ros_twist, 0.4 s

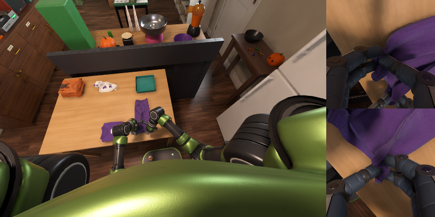R 338 60 45, 17 16 -97, 87 -49 7, 0, tips 0 -7 141, 12 8 144, -12 6 144. L 342 156 45, -5 -10 -99, 93 -36 -1, 0, tips 0 6 141, 12 -7 144, -12 -8 144. Base. Camera 93 -8 882, 43 -6 -90, -15 -99 0

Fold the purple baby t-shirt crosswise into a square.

right_twist: {linear: {x: 0.074, y: 0.001, z: 0.096}, angular: {x: 0.09, y: -0.11, z: -0.04}}
right_gripper: {position: 0.000}
right_thumb: {thumb_x: 0.000, thumb_y: 0.000, thumb_z: 0.000}
right_index: {index_x: 0.000, index_y: 0.000, index_z: 0.000}
right_middle: {middle_x: 0.000, middle_y: 0.000, middle_z: 0.000}
left_twist: {linear: {x: 0.075, y: 0.006, z: 0.097}, angular: {x: -0.02, y: 0.00, z: -0.09}}
left_gripper: {position: 0.000}
left_thumb: {thumb_x: 0.000, thumb_y: 0.000, thumb_z: 0.000}
left_index: {index_x: 0.000, index_y: 0.000, index_z: 0.000}
left_middle: {middle_x: 0.000, middle_y: 0.000, middle_z: 0.000}
cmd_vel: {linear: {x: 0.000, y: 0.000}, angular: {z: 0.000}}
